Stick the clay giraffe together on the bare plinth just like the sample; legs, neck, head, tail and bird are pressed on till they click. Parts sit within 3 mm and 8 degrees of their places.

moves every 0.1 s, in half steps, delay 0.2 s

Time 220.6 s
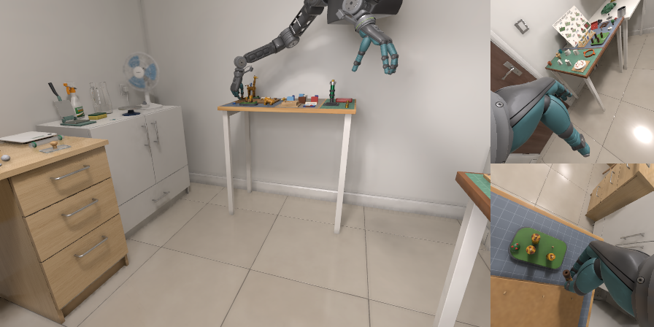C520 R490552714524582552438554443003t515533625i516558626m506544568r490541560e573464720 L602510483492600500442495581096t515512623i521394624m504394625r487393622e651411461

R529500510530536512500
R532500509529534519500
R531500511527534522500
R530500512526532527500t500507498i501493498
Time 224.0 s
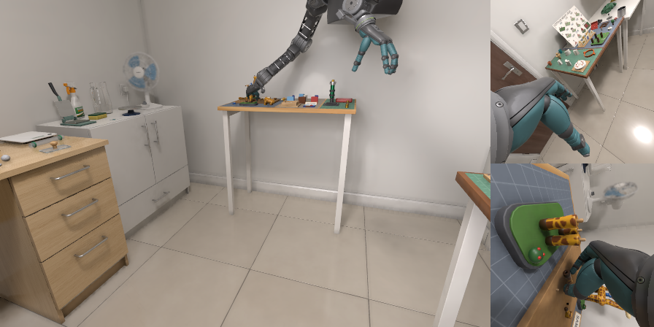C520 R512558722520571568404500528013t515527624i515567625m507544571r490540565e592472720 L603510483492600500442495581096t515512623i521394624m504394625r487393622e651411461

R499466506489512487500
R498478508481518480500m500500502
R499492511474520473500
R498498512465518473500
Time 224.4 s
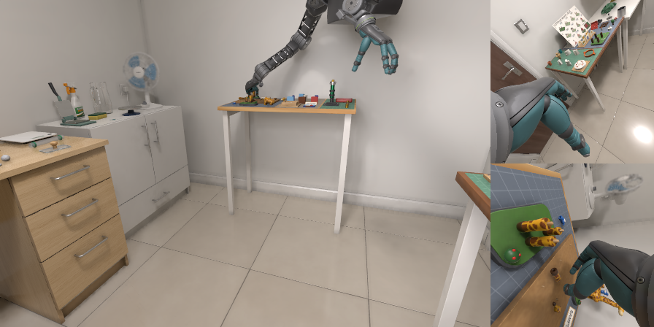C520 R512550723528573562406508533013t515527624i515567625m506544573r490540566e592467724 L602510483492600501442495581096t515512623i521394624m504394625r487393622e651411461

R498498512460516477500
R499498513457514482500
R501500514454514488500
R501502514453512494500
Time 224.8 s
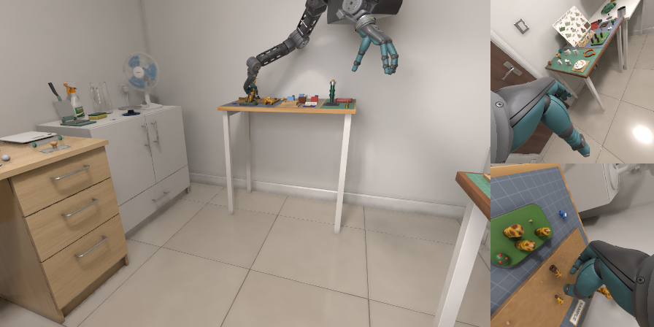C520 R513550724549579537415535539013t515527624i515567625m506543574r490540566e589466725 L602510483492600501442495581096t515512623i521394624m504394625r487393622e651411461

R502502513453510498500
R504502514451508504500
R504502514453508510500
R505502515454508515500
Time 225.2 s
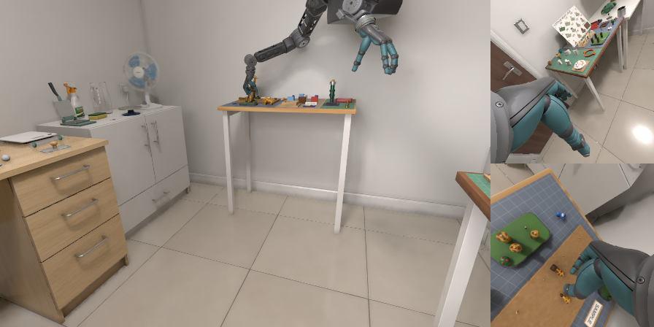C520 R513550726555584504420551530013t515527624i515567625m506543574r490540566e590464726 L602510483492600501442495581096t515512623i521394624m504394625r487393622e651411461

R506502513457508519500
R508504514459508523500
R508504514461508528500
R509506512463510532500
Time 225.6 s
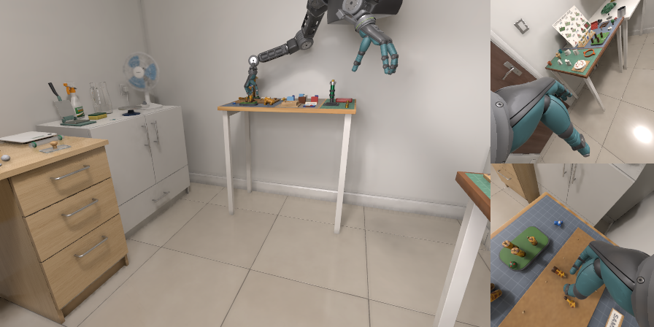C520 R514551728544585472415550517013t515527624i515567625m506543574r490540566e597467725 L602510483492600501442495581096t515512623i521394624m504394625r487393622e651411461

R510506510467512534500
R508506509473514535500
R508506509476516537500
R510508510478518538500
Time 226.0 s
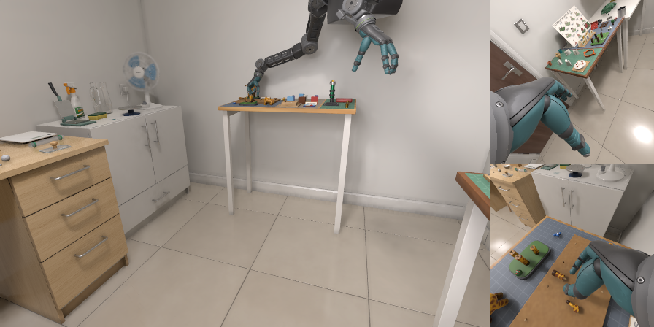C520 R514552730521582447406532512013t515527624i515567625m506543574r490540566e604474719 L603510483492600500442495581096t515512623i521394624m504394625r487393622e651411461

R511510509483520538500
R509508505486518533500
R505506503491516525500
R501502503497510514500
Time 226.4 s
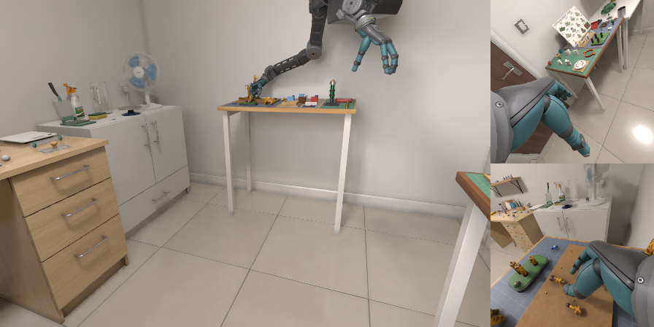C520 R515553731490575434403507523013t515527624i515567625m506543574r490540566e610482710 L603510483492600500442495581096t515512623i521394624m504394625r487393622e651411461

R502502501499504506500
R500500500
hold
hold
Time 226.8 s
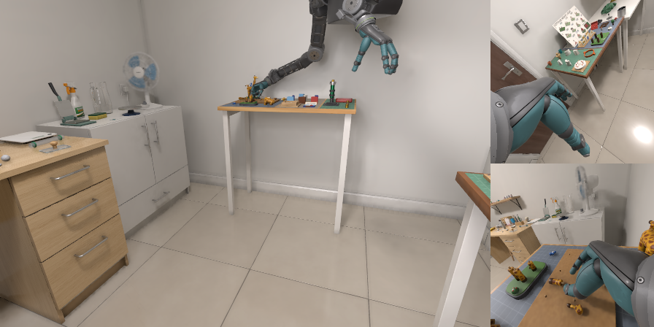C520 R515553731479571432404499528013t515527624i515567625m506543574r490540566e611486705 L603510483492600500442495581096t515512623i521394624m504394625r487393622e651411461

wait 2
R496504486
R491510472501502498500e509504492
R489518464501504498500e510506487
R490522465
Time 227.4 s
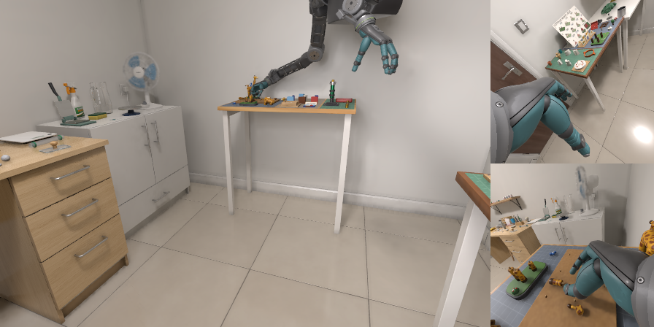C520 R515554731480571432404499528013t515527624i515567625m506543574r490540566e611486705 L602511483492600501442495581096t515512623i521394624m504394625r487393622e651411461

R493518473
R494512483
R497506494
hold
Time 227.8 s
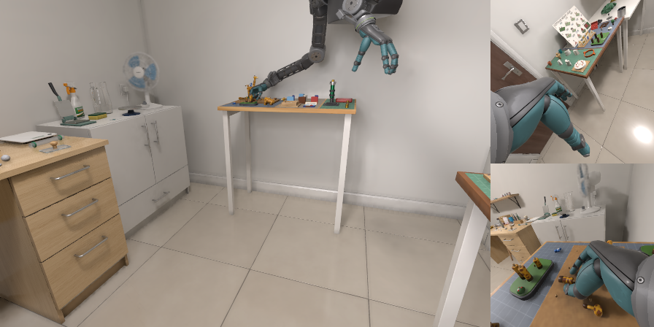C520 R513557723479571433405500530013t515527624i515567625m506543574r490540566e612488702 L603510483492600500442495581096t515512623i521394624m504394625r487393622e651411461

Rt500505499i501496499m500500499r500500499
Rt500508498i501493498m500500497r500500497
hold
Rm500500497r500500497
